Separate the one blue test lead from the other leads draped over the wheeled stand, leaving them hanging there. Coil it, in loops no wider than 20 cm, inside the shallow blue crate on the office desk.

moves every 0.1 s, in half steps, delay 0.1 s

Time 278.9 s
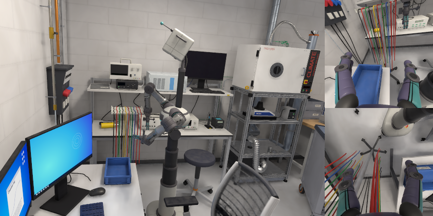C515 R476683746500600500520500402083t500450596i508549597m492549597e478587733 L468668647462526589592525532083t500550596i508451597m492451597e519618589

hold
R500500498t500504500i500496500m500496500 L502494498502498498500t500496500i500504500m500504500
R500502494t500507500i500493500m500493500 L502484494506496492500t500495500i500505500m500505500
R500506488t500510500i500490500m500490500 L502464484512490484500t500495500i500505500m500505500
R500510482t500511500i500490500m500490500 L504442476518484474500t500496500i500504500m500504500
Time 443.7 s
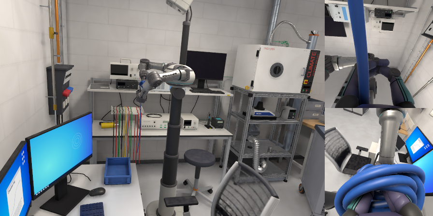C515 R473573655518549415412469464000t500525578i508475581m492475582e463536745 L459585685480487597402499480000t500487581i508509583m492509583e490550613

Rt500499501
Lt500502502
Lt500503503
hold
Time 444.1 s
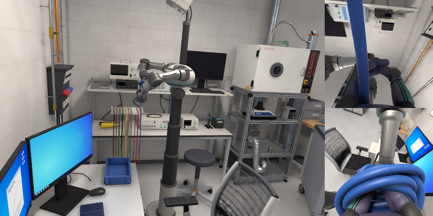C515 R473573655518549415412469464000t500525578i508475581m492475582e463536745 L459585685480487597402499480000t500487581i508509583m492509583e490550613

hold
hold
Rt500499500 Lt500502502
Lt500502501
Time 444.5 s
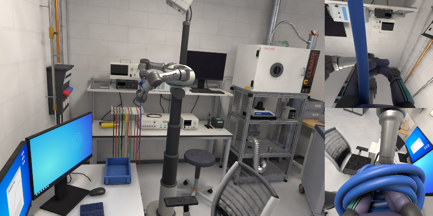C515 R473573655518549415412469464000t500525578i508475581m492475582e463536745 L459585685480487597402499480000t500487581i508510583m492509583e490550613

hold
R498500498502500502500t500499501
R494502494504504508500e498490492
R488504490508510514500 Lt500502502
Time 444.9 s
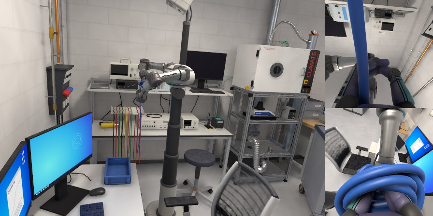C515 R473573654517550415412469464000t500525578i508475581m492475582e463536745 L459585685480487597402499480000t500487580i508510583m492509583e490550613

R474506486508518526500
R458504484506526540500
R440500486510534550500 L502502502498500500500t500502503
R426500490520540556500t500499500 L502502502494500498500
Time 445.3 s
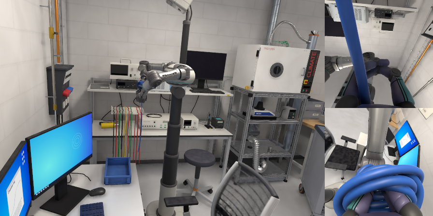C515 R466574652492555417417451476000t500525578i508475580m492475581e462540742 L459585685481487597402499480000t500487581i508510583m492509583e490549613

R420504500534542556500i500501500 L502502502488498498500
R420506512544540552500 L502504500484498496500
R422512528556536542500e504460446 L502504498480498496500
R426516546566534532500i500501501e506466454 L502504498476500496500
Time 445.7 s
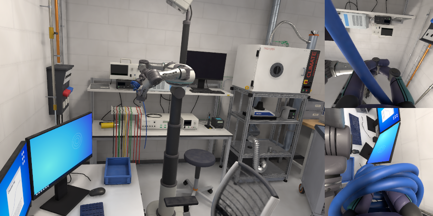C515 R446576654443563448437425478000t500525578i508475580m492475581e462535730 L459586685480499598402500480000t500487581i508509583m492509583e490545613

R434516564572532518500 L502504498474500494500t500502501
R446516578576528504500 L502504500474498494500
R464510590576524488500 L502506498474498496500
R482504602574522474500e504484498 L500504496474500496500
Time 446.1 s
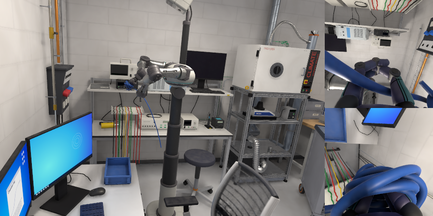C515 R434580669432573494436437456000t500525578i508475580m492475581e463530724 L459588685480517597402500480000t500487581i508509583m492509583e490540613

R508502608566520458500 L500504498478500496500t500502502
R532502610558516446500 L502502498480500496500
R562502604548514436500 L502502498484500496500
R588504592538514428500e500488536 L502502498488500498500t500502503
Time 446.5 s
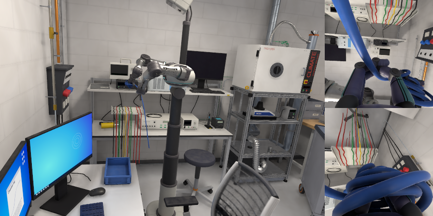C515 R440580696468584544415495448000t500525578i508475581m492476582e463527729 L459589684481534592402500480000t500487581i508510583m492509583e489533614

R608500566522512422500i500500499e504480528
R624496536506512418500e502490528
R626494502492514420500i500499499m500498497 L500498500504500500500
R618494474478516422500 L500498502510500502500
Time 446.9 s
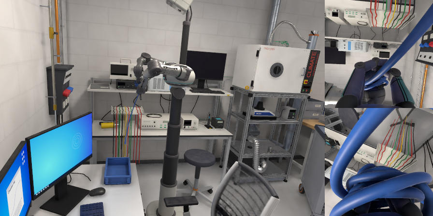C515 R466580705523583551424548456000t500525578i508476581m492476582e463525735 L460589684482536591402500480000t500487581i508509583m492509583e489532615

R602496452462518428500 L500496502514500504500t500502502
R586496434450520438500 L500496502518500504500t500502501
R564492422442522450500e494560516 L500496502522500504500
R544488414434526462500 L500494502524500504500
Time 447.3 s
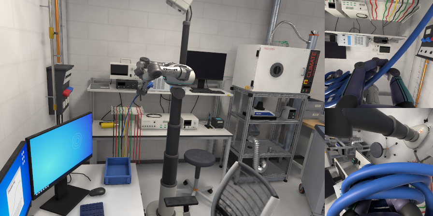C515 R486579691566573516444562445000t500525578i508476582m492476583e462536738 L459588684481523595402500480000t500487581i508509583m492508584e490537613

R524484412428530476500 L498494502526500504500
R506482414426532490500 L498496504526500506500
R490484420430534506500 L500496504526500506500t500502502
R478486424434536520500 L502494502524500504500
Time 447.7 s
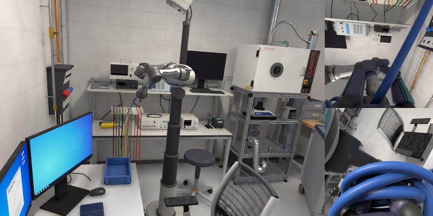C515 R488576673572562469437539433000t500524578i508475581m492476582e462544741 L459587685480505598402499480000t500487581i508509583m492509583e490543612

R470488436444536528500 L502494502520500504500t500502503
R468490450456532530500 L500496502514500504500
R474492466470524526500 L500498502510500502500
R482494480482516518500 L502500502506500500500
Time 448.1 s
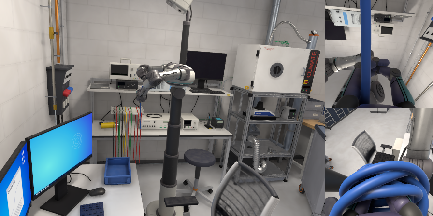C515 R482574660548555431418500443000t500524578i508475581m492475582e463548745 L459585685480492598402499480000t500487582i508509583m492509583e490548613

R492496490492508510500 L502500504
R498498496i500501500
Lt500502501
hold
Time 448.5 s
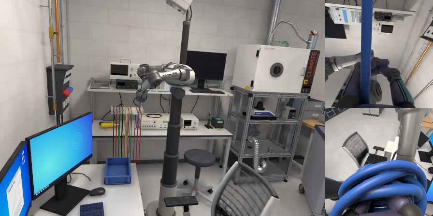C515 R480573658541554426415493448000t500524578i508474580m492475582e463547745 L459585685480490597402500480000t500487581i508509583m492509583e490549613

hold
hold
Lt500502502
hold
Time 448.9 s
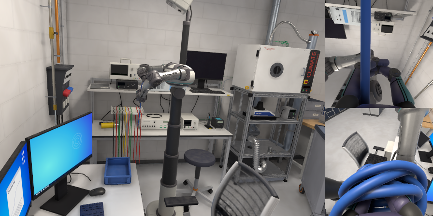C515 R480573658541554426415493448000t500524578i508474580m492475582e463547745 L459586685480490597402500480000t500487581i508509583m492509583e490549613

hold
Lt500502502
Lt500502503
hold
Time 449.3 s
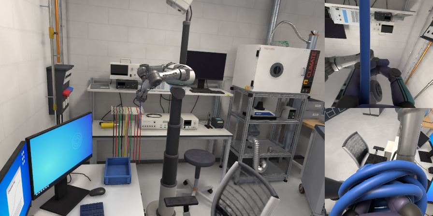C515 R480573658541554426415493448000t500524578i508474580m492475582e463547745 L459586685480490597402500480000t500487581i508509583m492509583e490549613

hold
hold
Lt500502501
hold
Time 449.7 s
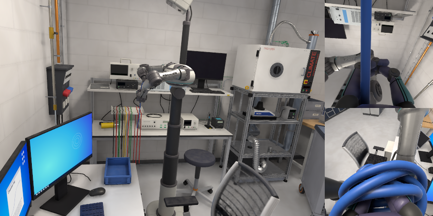C515 R480573658541554426415493448000t500524578i508474580m492475582e463547745 L459586685480490597402500480000t500487581i508509583m492509583e490549613

hold
hold
hold
hold
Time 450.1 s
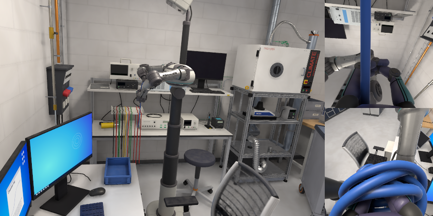C515 R480573658541554426415493448000t500524578i508474580m492475582e463547745 L459586685480490597402500480000t500487581i508509583m492509583e490549613

Lt500502502
hold
Lt500502503
hold
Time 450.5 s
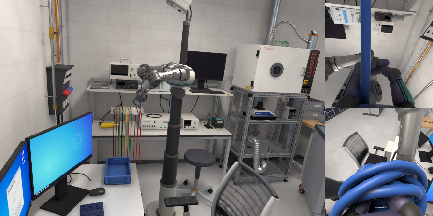C515 R480573658541554426415493448000t500524578i508474580m492475582e463547745 L459586685480490597402500480000t500487581i508509583m492509583e490549613

hold
hold
hold
Lt500502501
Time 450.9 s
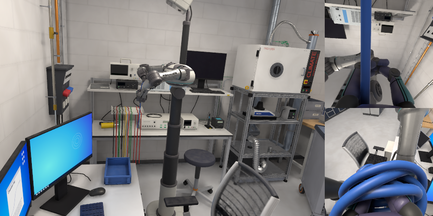C515 R480573658541554426415493448000t500524578i508474580m492475582e463547745 L459586685480490597402500480000t500487582i508509583m492509583e490549613

hold
hold
hold
hold
R496498496496504508500
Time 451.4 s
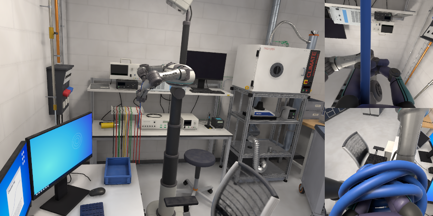C515 R480573658541554426415493448000t500524578i508474580m492475582e463547745 L459586685480490597402500480000t500487581i508509583m492509583e490549613

R486498490492512516500 L502500500502500502500t500502502
R472498482490520528500
R460496478488528538500 L500498502504500500500t500502503
R460496480492528540500
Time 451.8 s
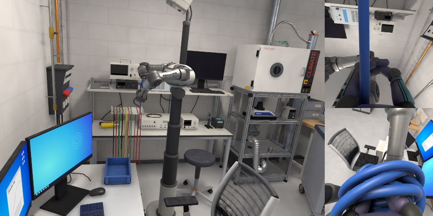C515 R475573655523554419412477459000t500524578i508474580m492475582e462543745 L459585685480489597402500480000t500487581i508509583m492509583e490549613

R462496484496524540500e498498488 L502500502504498502500
R456496488500526542500e498534490 L502500500e502506498
R442498492510534550500 L500500502498500500500
R430500496522540556500 L502502502494500498500t500502501
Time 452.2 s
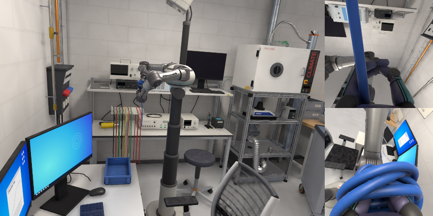C515 R463573652484555418419445479000t500524578i508474580m492475581e462542741 L459585685481489597402500480000t500487582i508509583m492509583e490549613

R424506506536540556500 L502504502490498498500
R424510516546538552500 L502504498484498498500
R426512532558536540500i500502502e502466450 L502504498480500496500
R428516546566536528500 L502504500476500496500
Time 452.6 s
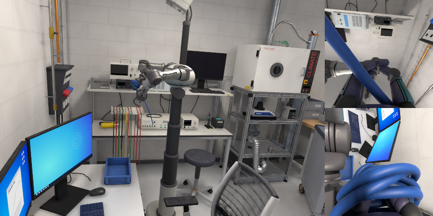C515 R448575654445562444436426479000t500524578i508474579m492475581e462538733 L459586685480498598402500480000t500487581i508509583m492509583e490547612

R436516562574530516500 L500506500474500496500
R448514576578528502500m500499498 L502506498474500494500t500502502
R464512592576524486500e506482484 L502504496474498494500
R484510602572522470500 L502504496476498496500t500502503
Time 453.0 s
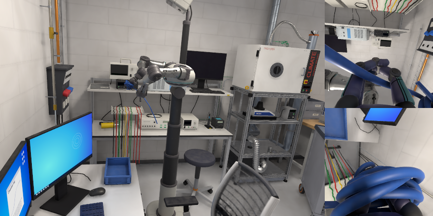C515 R434579673435576504432444452000t500525578i508474580m492476582e463530724 L459588684480520596402500480000t500487581i508509583m492509583e489538613

R510506610566518456500i500501501 L502504498478500496500
R534504612558516444500 L500502498480500496500
R564504602546514434500 L500500498484500496500
R592504586534512426500m500498496e502482532 L502500498490500498500
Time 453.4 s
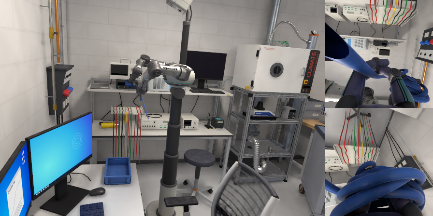C515 R441580697471584545415498448000t500525578i508475581m492477583e463528730 L459589684481535592402500480000t500487581i508509583m492509584e489532614

R614500558520512422500t500500499e506472522 Lt500502502
R626496528506514420500e502492522 Lt500502501
R624492496490516420500i500500499 L500498500504500502500
R614492468474516422500m500497495 L500498502510500502500
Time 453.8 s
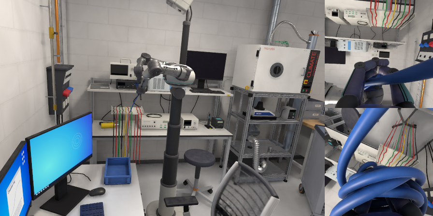C515 R464580705519583552423545456000t500525578i508475581m492477584e464525734 L460589684481536591402500480000t500487581i508509583m492508584e489532614

R596492446460518430500 L498498502516500502500
R576492430450522440500 L500496502520500504500t500502502
R556488420440524452500 L500494502522500504500
R538484416432526464500i500500501m500497496 L500494502524500504500
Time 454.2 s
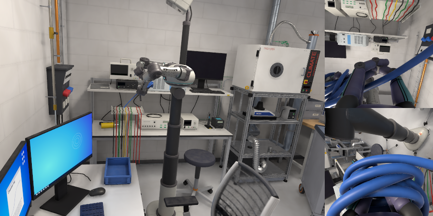C515 R485578690567573514445562444000t500525578i508475580m492477583e462536738 L459588684480522596402500480000t500487581i508509583m492508584e490537613

R518484416426530480500 L500496504526500506500t500503503
R502484418426534494500 L500494504526500506500
R490484430436532506500 L500494504524500504500
R484486442446530514500 L500496502520500504500
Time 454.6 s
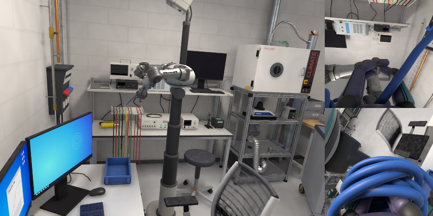C515 R487574671570561462434533432000t500524578i508474580m492476582e462544743 L459586685480502598402500480000t500488581i508509583m492509583e490545612

R484492460462522514500i500502502m500499498 L502498502512500504500
R490496476478514510500 L502498502506500502500t500502501
R496498490488508506500 L500498502504500500500
R498498498
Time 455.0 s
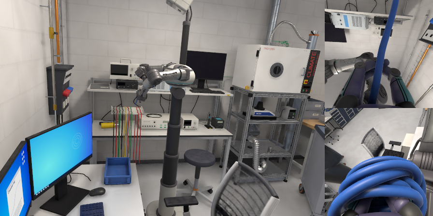C515 R484573665560557443425515436000t500524579i508474579m492476582e463546745 L459586685480496598402499480000t500487581i508509583m492509583e490547612

R500498500
hold
Lt500502502
R498498496494504504500
R492498490490508508500
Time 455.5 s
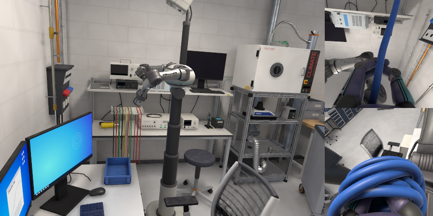C515 R484573665559556442424514437000t500524579i508474579m492476582e463547745 L459586685480495598402500480000t500488581i508509583m492509583e490547612

R482498480482516518500 L502500500502500500500t500502503
R472500472476524528500 L502498500506500502500
R464500468474530538500 L500496502510500502500t500502503
R456500468476534546500 L500496502512500502500
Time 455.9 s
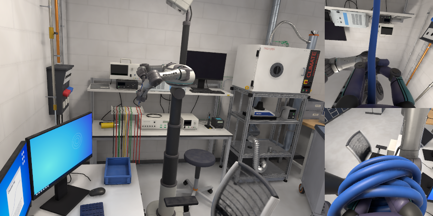C515 R478573658535555424414488451000t500524579i508474579m492476581e463544747 L459586685480491598402500480000t500488581i508509583m492509583e490548613

R460500476484530544500 L502498500510500502500
R470500486492524536500 Lt500502501
R472500490496520532500
R462500488500524536500 L500500502
